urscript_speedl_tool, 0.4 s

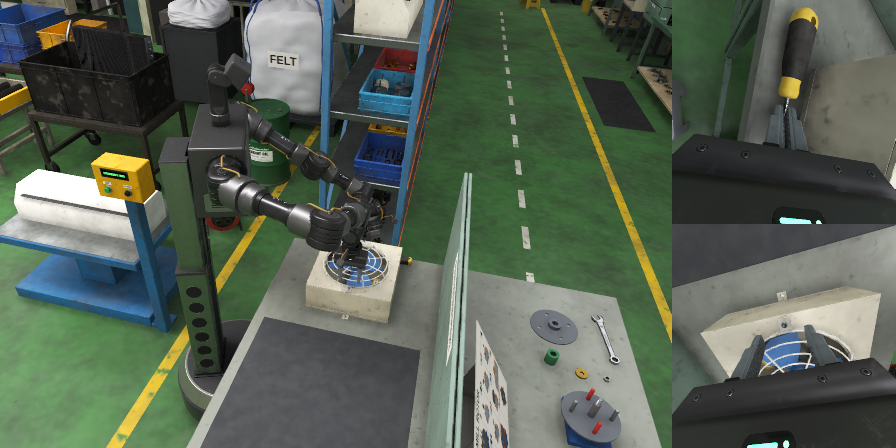R 97 1193 1287, 0 100 0, -97 0 24, 56. L 257 1356 1606, 29 80 -53, -21 -48 -85, 5. Base. Camera 1363, 2 60 80, 100 -4 0

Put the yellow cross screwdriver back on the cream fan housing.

speedl(in_tool([0.000, 0.000, 0.000, 0.00, 0.00, 0.00]), a=5) # right
rq_move(125) # right
speedl(in_tool([0.000, 0.000, 0.000, 0.00, 0.00, 0.00]), a=5) # left
rq_move(218) # left
set_base([0.000, 0.000, 0.000])
